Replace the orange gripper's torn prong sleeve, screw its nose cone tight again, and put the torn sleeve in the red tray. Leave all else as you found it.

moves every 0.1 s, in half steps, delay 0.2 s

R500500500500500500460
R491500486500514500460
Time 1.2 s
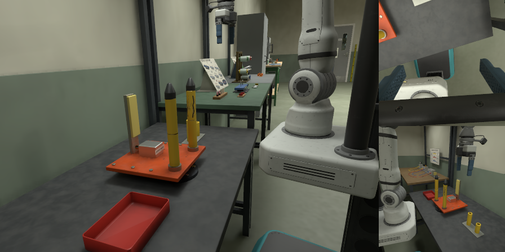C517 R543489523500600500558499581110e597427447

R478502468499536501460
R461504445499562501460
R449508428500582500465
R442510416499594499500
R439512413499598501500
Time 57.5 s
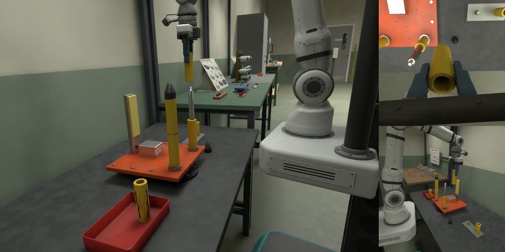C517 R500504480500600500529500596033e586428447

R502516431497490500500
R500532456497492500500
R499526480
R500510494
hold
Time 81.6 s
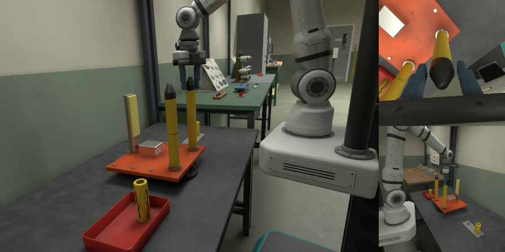C517 R501529464500600500574500567044e582429446

R500500500500386500500
R500500500500386500500
R500500500500386500500
R500500500500386500500
R500500500500384500500
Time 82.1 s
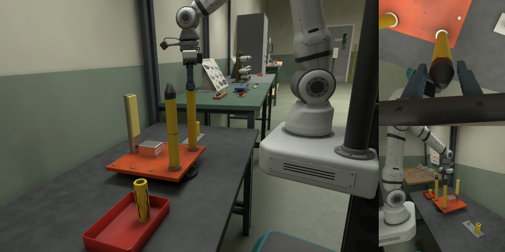C517 R501529464500600500479500598044e582429446

R500500500501384501500
R500500500501386501500
R500498500500386500500
R500498500500386500500
R500500500500386500500
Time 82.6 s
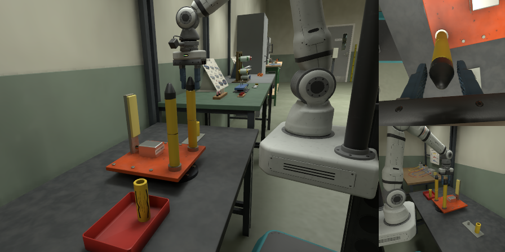C517 R501529464500600500402500521044e582429446

R500500500500384500500
R500500500499384501500
R500500500499386501500
R500500500500394500500
R500500500500432500500
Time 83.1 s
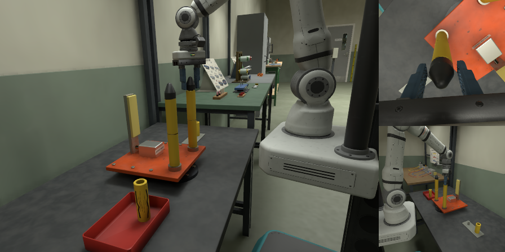C517 R501529464500600500426500433044e582429446

R500500500500474500500
hold
hold
R500500500500500500460
R500498500500500500460
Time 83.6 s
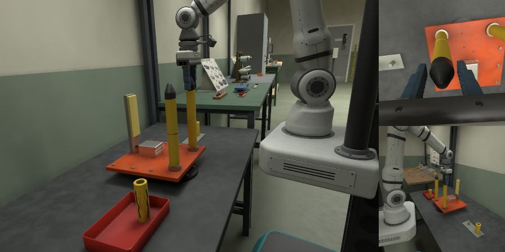C517 R501529464500600500458500409044e582429446

R500498500500500500460
R500500500500500500461
hold
hold
R500500500500508500500
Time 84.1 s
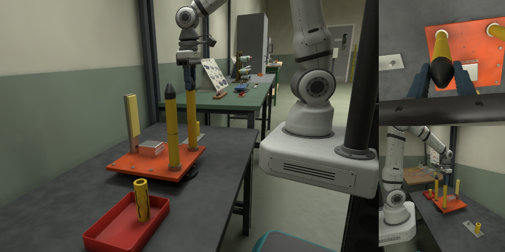C517 R501529464500600500459500409033e582429446

R500500500500546500500
R500500500500588500500
R500500500500610500500
R500500500500614500500
R500500500500616500500
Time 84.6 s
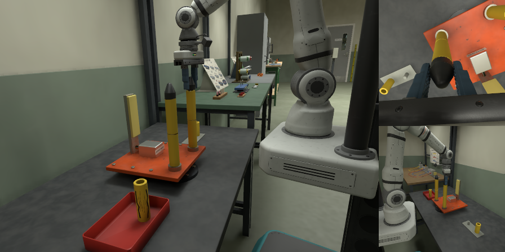C517 R501529464500600500418500442033e582429446

R500500500500616500500
R500500500500614500500
R500500500500614500500
R500500500500616500500
R500500500499616499500
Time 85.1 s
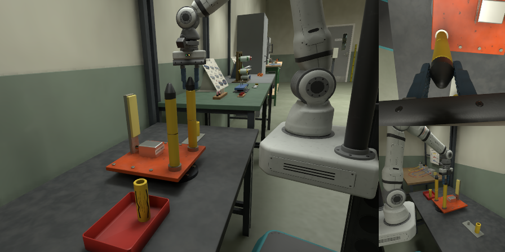C517 R501529464500600500409500542033e582429446

R500500500499614499500
R500500500499614499500
R500500500499614499500
R500500500499616499500
R500500500499616499500
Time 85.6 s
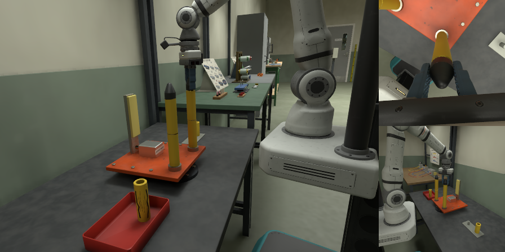C517 R501529464500600500491500600033e582429446

R500500500499614499500
R500500500499614499500
R500500500499616499500
R500500500497616500500
R500500500497614500500
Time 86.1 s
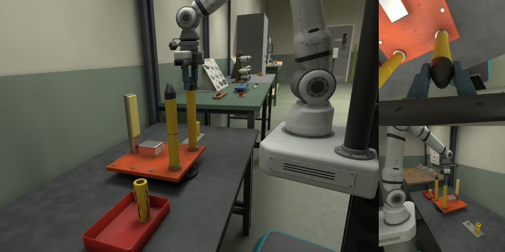C517 R501529464500600501582499558033e582429446

R500500500499614499500
R500500500500616500500
R500500500500616500500
R500500500500614500500
R500500500500614500500
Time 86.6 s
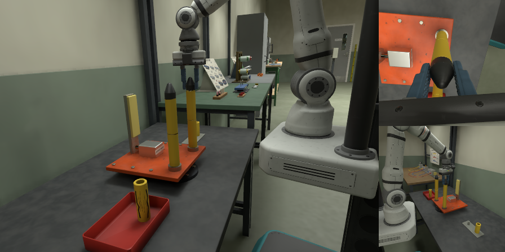C517 R501529464500600500591500458033e582429446

R500500500500614500500
R500500500500616500500
R500500500500608500500
R500500500500568500500
R500500500500526500500
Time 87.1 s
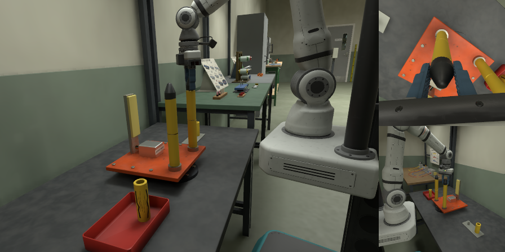C517 R501529464500600500511500401033e582429446

hold
hold
R500500500500500500511
hold
hold
hold
